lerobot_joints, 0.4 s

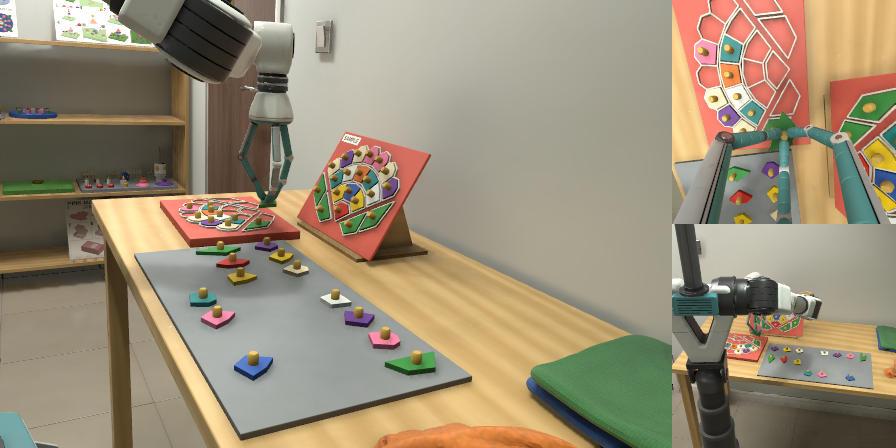R joints 55 33 -69 97 61 -94 106, 578 -148 862, -1 0 -100, 65 -76 0, 8, tips 0 -10 199, 10 6 199, -8 5 199. Torso joints 449. Base. Camera -68 -1098 1125, 63 73 -26, 76 -64 6
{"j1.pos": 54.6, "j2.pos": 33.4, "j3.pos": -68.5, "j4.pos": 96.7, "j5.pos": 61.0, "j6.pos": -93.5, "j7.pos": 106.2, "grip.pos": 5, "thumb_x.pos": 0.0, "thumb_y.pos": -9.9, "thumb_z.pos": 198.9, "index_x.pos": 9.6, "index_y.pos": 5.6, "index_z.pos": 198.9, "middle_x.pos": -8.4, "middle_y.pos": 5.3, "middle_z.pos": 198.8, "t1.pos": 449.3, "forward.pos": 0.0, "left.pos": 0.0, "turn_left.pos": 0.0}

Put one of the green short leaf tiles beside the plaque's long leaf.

{"j1.pos": 54.6, "j2.pos": 26.2, "j3.pos": -68.8, "j4.pos": 88.7, "j5.pos": 58.3, "j6.pos": -92.3, "j7.pos": 113.2, "grip.pos": 0, "thumb_x.pos": 0.0, "thumb_y.pos": -0.1, "thumb_z.pos": 195.7, "index_x.pos": -2.7, "index_y.pos": -2.9, "index_z.pos": 193.9, "middle_x.pos": 4.1, "middle_y.pos": -2.0, "middle_z.pos": 193.7, "t1.pos": 449.2, "forward.pos": 0.1, "left.pos": 0.1, "turn_left.pos": 0.0}
